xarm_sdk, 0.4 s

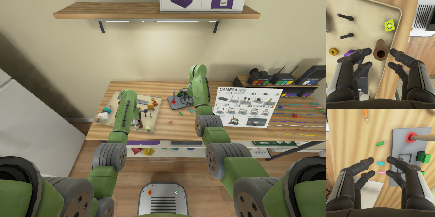R 663 -185 992, 2 3 -100, 96 28 3, 28, tips 18 -22 147, 18 22 146, -18 22 147, -18 -22 147. L 537 187 923, 0 0 -100, -100 0 0, 40, tips 19 28 146, 18 -28 146, -18 -28 147, -18 28 146. Base. Head 0 52. Camera 110 0 1623, 61 0 -79, 0 -100 0
right.set_servo_cartesian([663.4, -184.9, 992.1, 178.3, -1.5, 106.2])
right.set_gripper_position(191)
right.move_thumb(17.9, -22.1, 146.7)
right.move_index(18.4, 22.2, 146.4)
right.move_middle(-18.4, 21.6, 146.6)
right.move_ring(-18.4, -21.7, 146.7)
left.set_servo_cartesian([536.8, 186.9, 922.6, 179.9, -0.1, -90.0])
left.set_gripper_position(270)
left.move_thumb(18.5, 28.0, 146.3)
left.move_index(18.4, -28.1, 146.5)
left.move_middle(-18.4, -28.2, 146.6)
left.move_ring(-18.4, 28.0, 146.2)
base.move(0.0, 0.0, 0.0)
head.move(0.0, 52.1)

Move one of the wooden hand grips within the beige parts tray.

right.set_servo_cartesian([663.3, -184.9, 992.2, 178.3, -1.5, 106.2])
right.move_thumb(18.0, -21.6, 146.3)
right.move_index(18.4, 22.3, 146.4)
right.move_middle(-18.4, 21.2, 146.2)
right.move_ring(-18.4, -21.5, 146.8)
left.set_servo_cartesian([536.7, 187.9, 921.5, 179.9, -0.1, -90.0])
left.set_gripper_position(75)
left.move_thumb(18.5, 14.9, 146.3)
left.move_index(18.4, -14.4, 146.5)
left.move_middle(-18.4, -14.7, 146.7)
left.move_ring(-18.4, 14.9, 146.3)
